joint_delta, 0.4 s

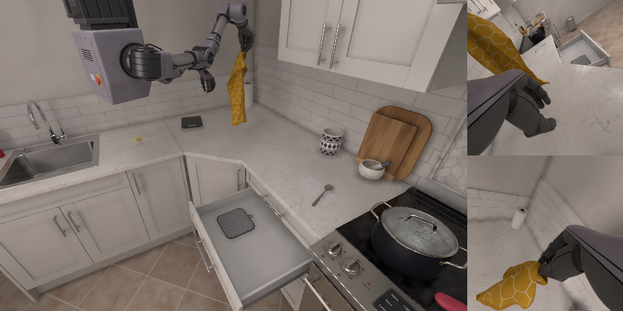R joints 80 -18 53 0 -96 1, 714 -52 881, -2 6 -100, 96 30 0, 0, tips 14 43 124, 21 54 126, 5 48 126, -11 47 122, -28 49 109. L joints 57 7 53 44 -110 -82, 635 234 605, 0 0 -100, 3 100 0, 27, tips 15 -26 125, 22 -67 125, 5 -68 125, -13 -68 122, -33 -69 109. Torso joints 796. Base. Camera -322 -1050 1052, 58 62 -53, 72 -69 -3

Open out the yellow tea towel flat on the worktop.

Rt503520491i499486494m500493496r499501500l500500500 L500500500500500500501t500500500i500500500m500500500r500500500l499499500 B500500500
